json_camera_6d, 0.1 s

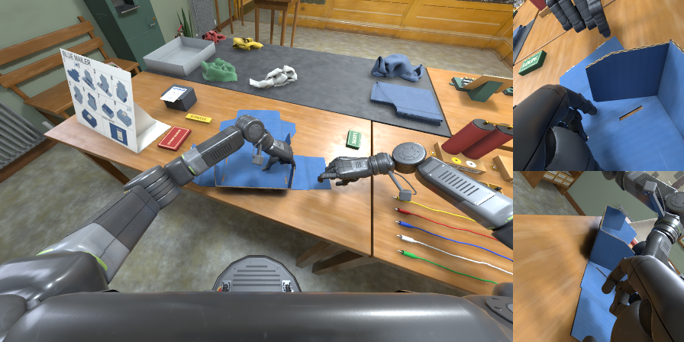R 251 42 598, -32 42 85, -95 -18 -27, 35, tips 15 12 112, 15 82 113, 6 44 74, -10 40 66, -22 39 60. L 92 -9 658, 4 57 82, -100 6 1, 73, tips 14 16 120, 15 -99 125, 6 -44 74, -10 -40 66, -21 -39 60. Base. Head 0 53. Camera 548, 0 -57 -82
{"right": {"position": [0.251, 0.042, 0.598], "rotation": [-0.040, 0.891, -0.453, -0.946, -0.180, -0.270], "gripper": 0.035, "thumb": [0.015, 0.012, 0.112], "index": [0.015, 0.082, 0.113], "middle": [0.006, 0.044, 0.074], "ring": [-0.010, 0.040, 0.066], "little": [-0.022, 0.039, 0.060]}, "left": {"position": [0.092, -0.009, 0.658], "rotation": [0.043, 0.823, -0.566, -0.998, 0.057, 0.006], "gripper": 0.073, "thumb": [0.014, 0.016, 0.120], "index": [0.015, -0.099, 0.125], "middle": [0.006, -0.044, 0.074], "ring": [-0.010, -0.040, 0.066], "little": [-0.021, -0.039, 0.060]}, "base": [0.000, 0.000, 0.000], "head": [0.002, 0.919]}

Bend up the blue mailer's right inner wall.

{"right": {"position": [0.250, 0.048, 0.607], "rotation": [-0.040, 0.890, -0.454, -0.946, -0.180, -0.270], "gripper": 0.035, "thumb": [0.014, 0.012, 0.112], "index": [0.015, 0.082, 0.113], "middle": [0.006, 0.044, 0.074], "ring": [-0.010, 0.040, 0.066], "little": [-0.021, 0.039, 0.060]}, "left": {"position": [0.088, -0.003, 0.666], "rotation": [0.042, 0.820, -0.570, -0.999, 0.035, -0.024], "gripper": 0.058, "thumb": [0.014, 0.015, 0.120], "index": [0.016, -0.092, 0.127], "middle": [0.006, -0.043, 0.075], "ring": [-0.010, -0.040, 0.066], "little": [-0.021, -0.039, 0.060]}, "base": [0.000, 0.000, 0.000], "head": [0.004, 0.917]}
